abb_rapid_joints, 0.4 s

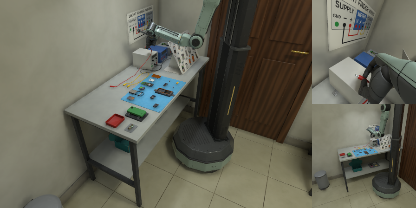R joints 27 7 100 -40 -90 90, 464 -351 1003, 22 -17 -96, -47 -88 5, 0, tips 22 43 128, 25 66 131, 8 54 76, -13 52 68. Torso joints 837. Base. Camera 706 1368 1668, -14 -80 -59, -98 18 -1
MoveAbsJ [27.4,6.6,99.7,-40.0,-90.3,89.7], vmax, fine, tool0;
g_MoveTo 0.0;
Set_thumb [22.0,42.8,128.2];
Set_index [24.7,65.9,130.9];
Set_middle [8.3,54.0,76.1];
Set_ring [-13.4,52.1,67.6];
Set_torso [837.3];
Set_base [0.0,0.0,0.0];

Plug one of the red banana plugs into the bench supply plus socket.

MoveAbsJ [37.6,7.0,96.5,-33.3,-100.1,91.7], vmax, fine, tool0;
Set_thumb [25.3,60.4,119.0];
Set_index [28.8,48.3,119.4];
Set_middle [8.3,53.2,76.7];
Set_ring [-13.3,51.5,67.9];
